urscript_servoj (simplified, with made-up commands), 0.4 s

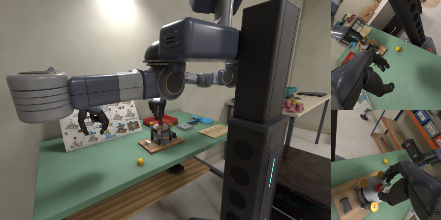R joints 17 83 -83 98 110 -71 -48, 317 67 146, 0 1 -100, -57 82 1, 31, tips 15 23 125, 24 68 126, 7 69 126, -10 41 59, -21 40 53. L joints 88 89 -86 89 125 -104 -104, 320 386 152, 1 0 -100, 35 94 0, 40, tips 15 -19 124, 24 -74 125, 7 -74 125, -10 -40 66, -22 -39 59. Torso joints 527. Base. Camera -312 503 388, 78 -58 -26, -60 -80 -2
right: servoj([0.3003, 1.4506, -1.4464, 1.7098, 1.9278, -1.2415, -0.8294])
right: rq_move(174)
right: set_thumb([0.015, 0.023, 0.125])
right: set_index([0.024, 0.068, 0.126])
right: set_middle([0.007, 0.069, 0.126])
right: set_ring([-0.010, 0.041, 0.059])
right: set_little([-0.021, 0.040, 0.053])
left: servoj([1.5333, 1.5558, -1.5072, 1.5532, 2.1771, -1.8171, -1.8131])
left: rq_move(149)
left: set_thumb([0.015, -0.019, 0.124])
left: set_index([0.024, -0.074, 0.125])
left: set_middle([0.007, -0.074, 0.125])
left: set_ring([-0.010, -0.040, 0.066])
left: set_little([-0.022, -0.039, 0.059])
set_torso([0.527])
set_base([0.000, 0.000, 0.0000])

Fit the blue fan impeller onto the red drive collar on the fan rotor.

right: servoj([0.2970, 1.4542, -1.4419, 1.7073, 1.9313, -1.2453, -0.8257])
right: rq_move(172)
right: set_thumb([0.015, 0.024, 0.125])
right: set_index([0.024, 0.070, 0.126])
right: set_middle([0.006, 0.070, 0.126])
right: set_ring([-0.010, 0.040, 0.065])
right: set_little([-0.022, 0.040, 0.057])
left: set_index([0.024, -0.075, 0.125])
left: set_middle([0.007, -0.075, 0.125])
